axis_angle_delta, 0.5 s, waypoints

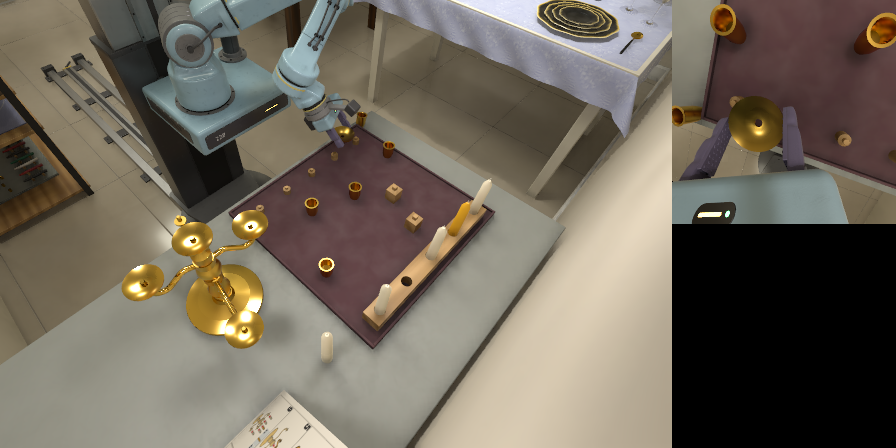R 482 113 70, 46 25 -85, 48 -88 0, 60. Camera 941 -390 684, -39 42 -82, 72 70 2

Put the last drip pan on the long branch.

position: -1.9 -18.6 4.3; rotation: -0.01 0.00 -1.00 21.0; gripper: 5.0
